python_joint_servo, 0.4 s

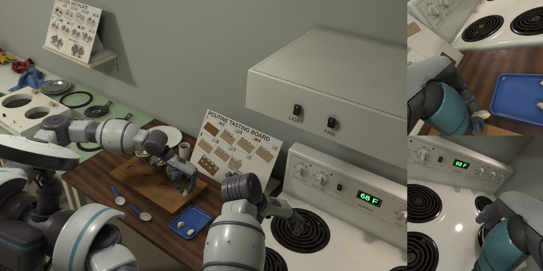R joints 109 122 -55 131 -100 92 -121, 340 -639 327, -1 0 -100, 63 -78 0, 119, tips 21 -14 152, 30 130 154, 6 130 155. L joints 111 22 -88 105 79 -54 21, 619 -198 93, -10 -4 -99, -40 92 0, 1, tips 21 -41 153, 24 -72 154, 9 -54 86. Torso joints 451. Camera -455 -780 1248, 74 34 -58, 41 -91 -1
right.servo_j([1.908, 2.126, -0.953, 2.292, -1.747, 1.606, -2.108])
right.gripper.move(0.119)
right.move_thumb(0.021, -0.014, 0.152)
right.move_index(0.030, 0.130, 0.154)
right.move_middle(0.006, 0.130, 0.155)
left.servo_j([1.942, 0.388, -1.541, 1.838, 1.382, -0.947, 0.363])
left.gripper.move(0.001)
left.move_thumb(0.021, -0.041, 0.153)
left.move_index(0.024, -0.072, 0.154)
left.move_middle(0.009, -0.054, 0.086)
torso.move(0.451)

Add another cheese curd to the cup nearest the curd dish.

right.servo_j([1.907, 2.126, -0.955, 2.292, -1.749, 1.605, -2.108])
left.servo_j([1.902, 0.353, -1.460, 1.599, 1.848, -1.109, -0.486])
left.gripper.move(0.000)
left.move_thumb(0.021, -0.043, 0.153)
